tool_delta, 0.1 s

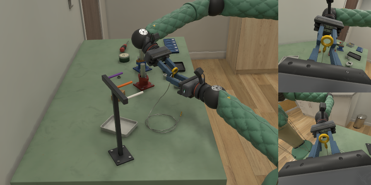R 110 546 1096, 58 44 -68, -73 -8 -68, 31. L 110 574 1094, -69 -5 72, 72 7 69, 34. Camera 775, -2 50 86, 100 5 0

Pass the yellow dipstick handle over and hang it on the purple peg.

R500500500500500500469 L500500500500500500466
